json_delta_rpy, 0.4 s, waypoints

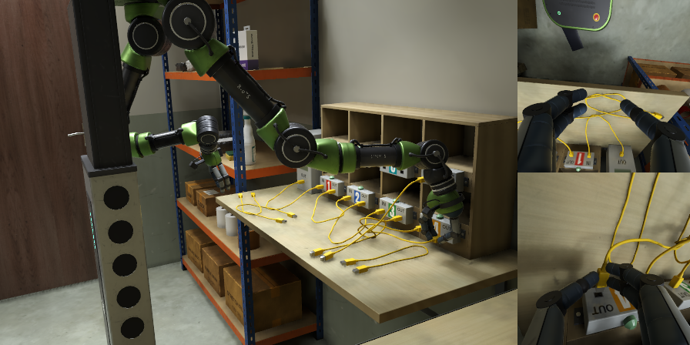R 655 -434 925, 10 31 -94, -28 92 28, 9, tips 0 -15 144, 12 11 146, -12 11 146. L 284 217 977, 27 0 -96, 0 100 0, 46, tips 0 32 145, 12 -32 146, -12 -31 146. Base. Camera -244 -1295 1402, 40 89 -23, 91 -42 -5

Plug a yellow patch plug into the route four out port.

{"right": {"position": {"x": 12.1, "y": -0.3, "z": 1.0}, "rotation": {"roll": 0.0, "pitch": 0.2, "yaw": 0.0}, "grip": 0.00, "thumb": {"thumb_x": 0.0, "thumb_y": 18.4, "thumb_z": -8.2}, "index": {"index_x": 0.0, "index_y": -16.1, "index_z": -7.1}, "middle": {"middle_x": 0.0, "middle_y": -16.1, "middle_z": -7.2}}, "left": {"position": {"x": -0.7, "y": 0.1, "z": 0.2}, "thumb": {"thumb_x": 0.0, "thumb_y": 0.6, "thumb_z": 0.0}, "middle": {"middle_x": 0.0, "middle_y": -0.3, "middle_z": 0.0}}, "base": {"forward": 0.2, "left": 0.0, "turn_left": 0.0}}
